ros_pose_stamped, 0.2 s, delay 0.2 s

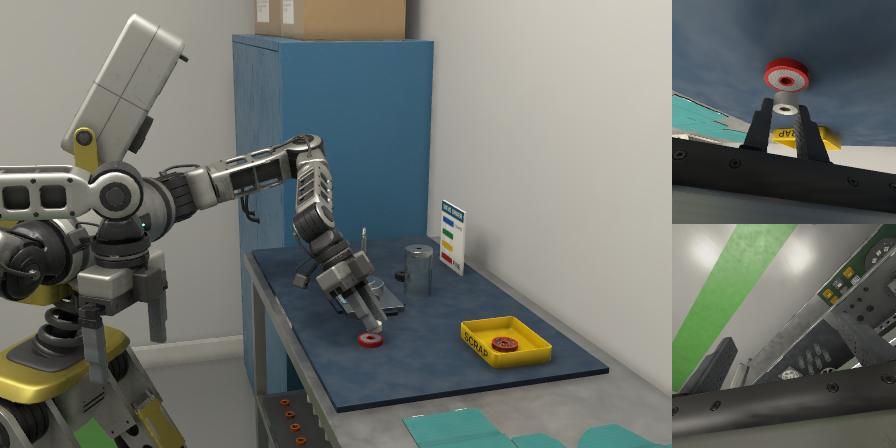R 339 -318 1036, 0 0 -100, 0 100 0, 110. L 514 148 916, 61 -10 -78, 16 99 0, 24. Base. Camera 874 -999 1440, -34 90 -28, 93 36 0
right_pose: {position: {x: 0.3390, y: -0.3184, z: 1.0362}, orientation: {x: 0.000, y: 1.000, z: 0.000, w: 0.000}}
right_gripper: {position: 0.1100}
left_pose: {position: {x: 0.5138, y: 0.1480, z: 0.9163}, orientation: {x: 0.077, y: 0.941, z: -0.027, w: 0.328}}
left_gripper: {position: 0.0243}
base: {forward: 0.0000, left: 0.0000, turn_left: 0.000}

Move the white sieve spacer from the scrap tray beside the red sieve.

right_pose: {position: {x: 0.3390, y: -0.3186, z: 1.0358}, orientation: {x: 0.000, y: 1.000, z: 0.000, w: 0.000}}
left_pose: {position: {x: 0.5043, y: 0.1454, z: 0.9148}, orientation: {x: 0.082, y: 0.941, z: -0.027, w: 0.327}}
left_gripper: {position: 0.0012}
